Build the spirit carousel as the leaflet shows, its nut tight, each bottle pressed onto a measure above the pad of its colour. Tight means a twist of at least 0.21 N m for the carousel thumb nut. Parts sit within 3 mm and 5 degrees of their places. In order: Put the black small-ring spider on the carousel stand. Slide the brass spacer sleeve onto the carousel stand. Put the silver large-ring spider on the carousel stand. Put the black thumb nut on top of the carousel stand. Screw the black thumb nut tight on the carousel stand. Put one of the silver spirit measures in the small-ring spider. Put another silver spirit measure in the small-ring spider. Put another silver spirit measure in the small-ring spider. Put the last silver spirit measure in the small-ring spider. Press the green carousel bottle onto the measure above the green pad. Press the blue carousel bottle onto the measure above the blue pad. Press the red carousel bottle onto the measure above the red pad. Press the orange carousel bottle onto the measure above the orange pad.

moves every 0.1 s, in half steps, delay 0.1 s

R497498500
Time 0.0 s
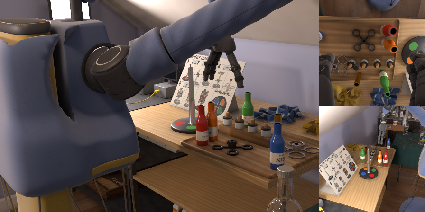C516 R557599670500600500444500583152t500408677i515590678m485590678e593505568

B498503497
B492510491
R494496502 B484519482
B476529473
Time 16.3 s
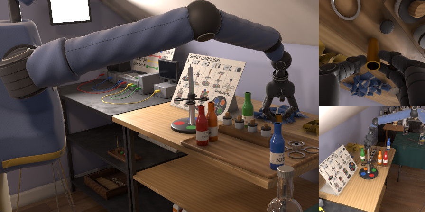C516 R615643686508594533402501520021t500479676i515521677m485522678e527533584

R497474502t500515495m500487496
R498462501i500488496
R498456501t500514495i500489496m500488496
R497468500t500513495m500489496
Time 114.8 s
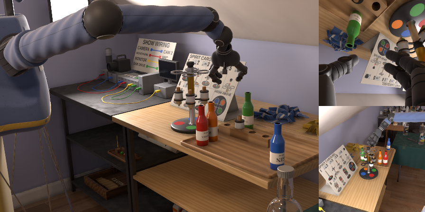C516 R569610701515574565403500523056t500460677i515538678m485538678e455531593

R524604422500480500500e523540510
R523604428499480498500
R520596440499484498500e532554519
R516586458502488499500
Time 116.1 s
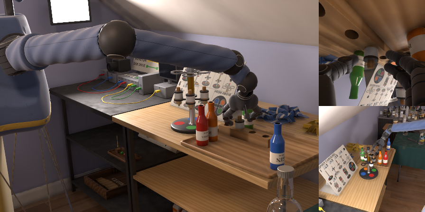C516 R576643684503574567400500504056t500460677i515538678m485538678e464545598

hold
hold
R498498504
R502502509
R503508518
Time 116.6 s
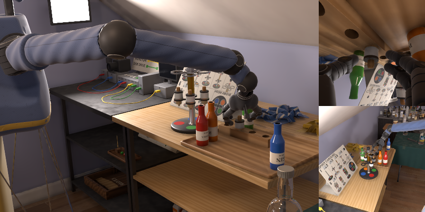C516 R576643685503574567400500504056t500460677i515538678m485538678e464546599

R502514523
R500520523
R498520521
R499516518t500504500i500496500m500496500
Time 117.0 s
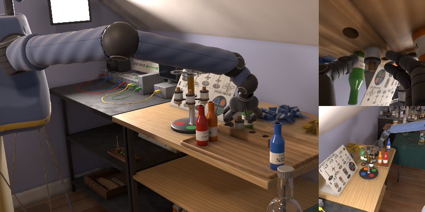C516 R577647689503574567400500504056t500460677i515538678m485538678e466548601

R500506513t500512500i500488500m500488500
Rt500512500i500488500m500488500
Rt500505499i500496499m500496499
Rt500510497i500492498m500492498
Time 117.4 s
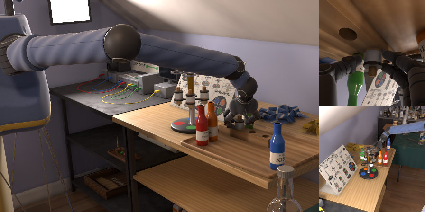C516 R577649691503574567400500504036t500471677i515529678m485529678e467549602

Rt500510497i500492498m500492498
Rt500510497i500492498m500491498
R497488502t500510497i500490497m500489497
R497476502t500511497
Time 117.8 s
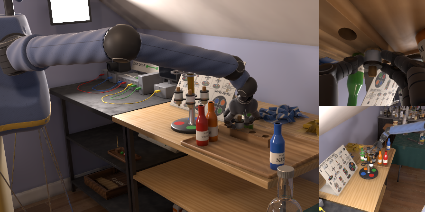C516 R577649691503574567400500504033t500473676i515527678m485529678e467549602

R498460501m500489497
R498448501i500491498
R498446501t500511497i500492498
R497454502t500510497m500490498
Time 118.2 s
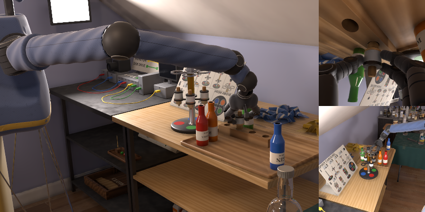C516 R577641691503574567400501504032t500473676i515526677m485528678e465545601

R498470501m500491498
R498488501t500509497i500493498
hold
Rm500492498
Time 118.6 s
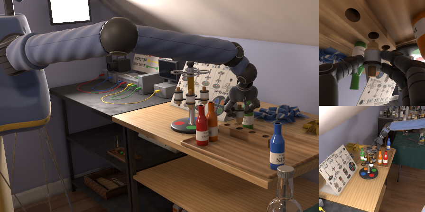C516 R577637691503574567400501504032t500472676i515526677m485528678e465543601

R497492502500502500500i500494499
R496472511500508500500
R494450522498518501500t500508498e484490482
R491422544497538500500e473484470
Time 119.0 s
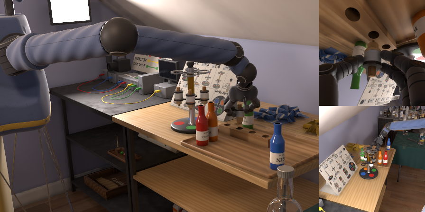C516 R577634692505574567400500508032t500472676i515526678m485528678e463542599

R489404566496556501500i500494498e466482465
R485396581496566501500e477480480
R486398588497572502500t500508498m500493498e491468502
R485404594497574502500e510456527
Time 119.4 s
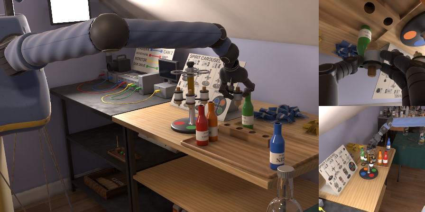C516 R575615705530576558411500546032t500472676i515526678m485528678e458536594

R479414598497576502500i500495499e526442555
R474428602498572501500e543444580
R468440601498570501500e554448602
R465458596498564501500e558446621
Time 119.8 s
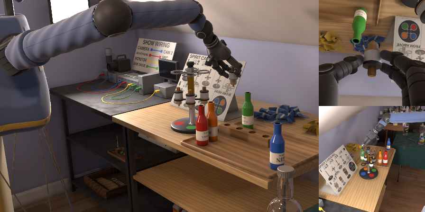C516 R572599725554577535447499585032t500472676i515526678m485528678e465524609

R462470593497558500500t500507498m500494499e555442634
R461480589498554501500e550444645
R459486588498552501500e546448655
R457494587497550502500i500496498e540456664
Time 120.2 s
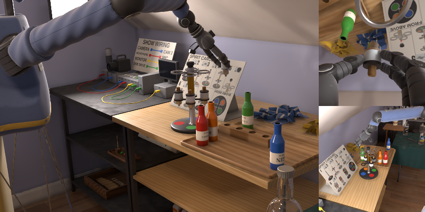C516 R565593742563577511486498599033t500472676i515526678m485528678e475512637

R457498582496548501500e532464666
R458502574496544501500e523474655
R460506567497540500500e512472646
R461508564498540501500e494454652
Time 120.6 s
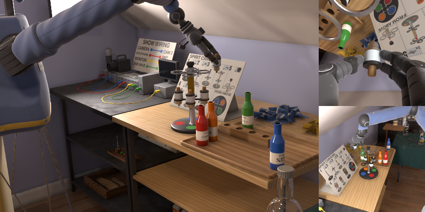C516 R557593758563577490518498598033t500472676i515526677m485528678e479505668

R460508560498542501500e475438661
R453510555497544500500e462438663
R451514549497544500500e456450658
R450518543498546501500t500508498i500494499m500492498e452464653
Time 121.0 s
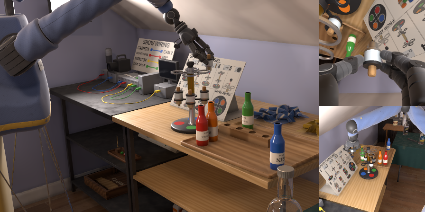C516 R548597769557577471546499589033t500472676i515526677m485528678e472492701

R440532520498552501500e450476647
R429548495497560500500e452488636
R428558461497558500500e454490609
R441556434497550500500e459486573
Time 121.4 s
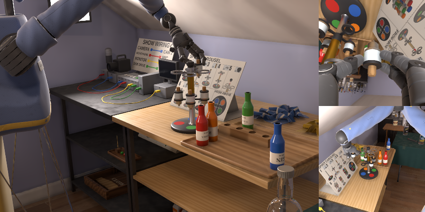C516 R535605771542576451576499565032t500472676i515525677m485528678e461486727

R469544416498532501500t500507498i500496499m500493498e486492518
R495532419500514503500e514502475
R505534439m500494498e528516467
R503540468e525526484
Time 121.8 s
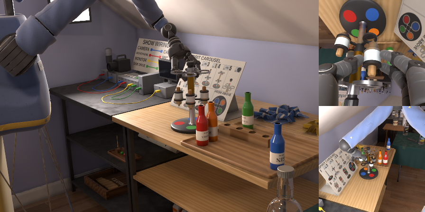C516 R530614755532576443587500549032t500472676i515525678m485528678e460485726

R500526490500500500500e516522498
hold
hold
hold
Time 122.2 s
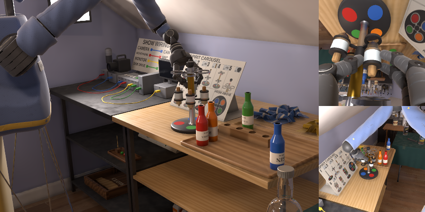C516 R531619752531576443587500549032t500472676i515526678m485528678e462487726

hold
hold
R498498501
hold
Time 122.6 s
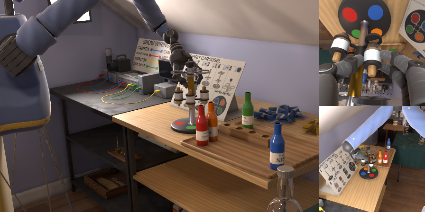C516 R531619752531576443587500549032t500472676i515526678m485528678e462487725

R497498500
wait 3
R495504506503500500500
R493512510507500502500
R493520508
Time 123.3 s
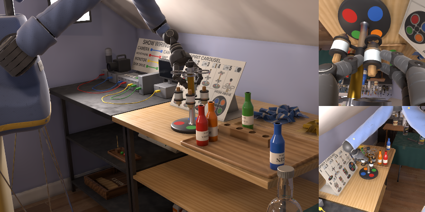C516 R530621753531578445587500549032t500472676i515526678m485528678e463488724

R497524502
R498524501
R498516501
R497508502
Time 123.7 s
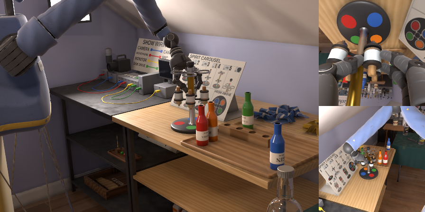C516 R530626753531578446587500549032t500472676i515526678m485528678e465491724

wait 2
Rt500504499i500498499m500497499
R498496501t500499500i500499500m500499500
Rt500498500i500501500m500501500
Rt500497500i500503500m500503500
Rt500497500i500504500m500504500
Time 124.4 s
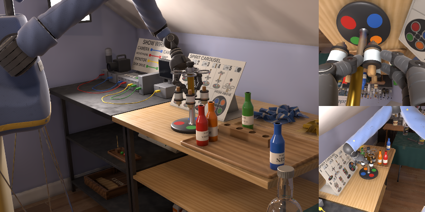C516 R530626753530578446587500549036t500470677i515526678m485529678e465491724

Rt500495500i500506500m500505500
Ri500505500m500503500
hold
R493492510
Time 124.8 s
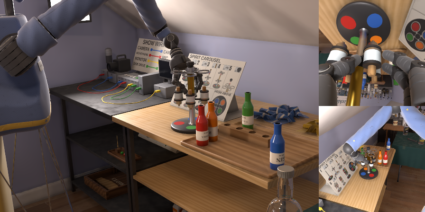C516 R530626753531578446587500549046t500465677i515532678m485534678e465491724

R482484526e491498524
R472474546i500501501e483494538
R463468565e477496547
R465460564500500497500e476490538
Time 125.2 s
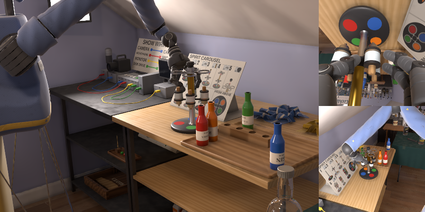C516 R527623760531578446587500549047t500464677i515534678m485534678e462489730

R474448549505498494500e474476515
R489424526514496485500e473448470
R504398502523492478500e469424418
R517376480531490474500m500501500e467412375
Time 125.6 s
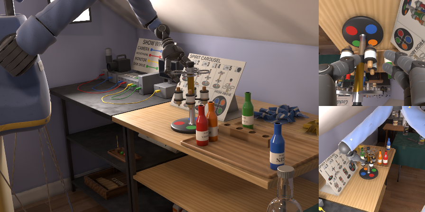C516 R523611768538579451586490550047t500464677i515534679m485534678e455478724

R525370466534488475500e467418345
R534380459538488477500t500498500i500502500m500502500e463426340
R540404453537490480500m500502500e466446338
R542422449537490480500t500497500i500503500m500502500e477468335
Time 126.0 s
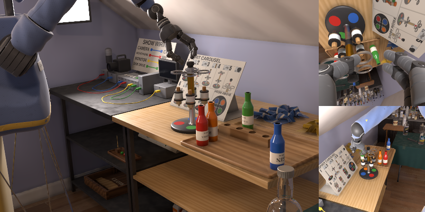C516 R530586762555580475577463551049t500463677i515535679m485535678e446461692

R544446445537492482500t500497500i500503500m500503500e483488340
R545464439538494484500e492508339
R546478438536494485500e502530336
R547490435538494487500t500497500i500503500m500503500e500538343
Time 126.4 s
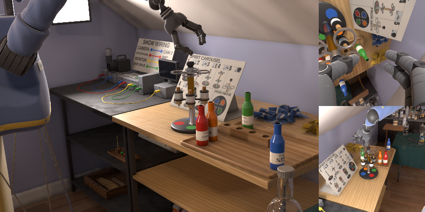C516 R539575750565576498569441542055t500461677i515538679m485538678e443461660

R546504438537494490500t500498500e502552346
R543512438536494491500e507572345
R545518439536492491500t500497500i500503500m500503500e506582348
R545526439536492495500m500502500e502588356
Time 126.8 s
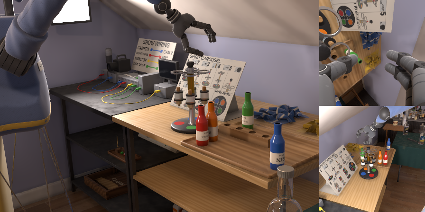C516 R549576738570568519563427528059t500459677i515540679m485540678e443473630

R543530440537492500500t500498500e503602360
R544534442538492501500t500497500i500503500m500503500e501614364
R545544439541490504500t500498500e497620372
R549554436544488509500m500502500e497632380
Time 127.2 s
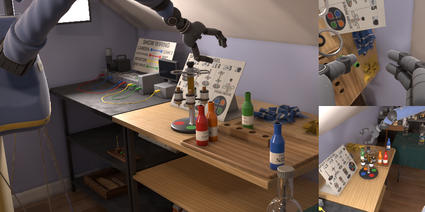C516 R559582726569560540562422511065t500455677i515543678m485543678e442493604

R550562433548486514500t500497500i500502500m500503500e500642393
R551572435547484520500e505640414
R548580437545482524500i500502500e515630439
R544580445539482526500e524604469
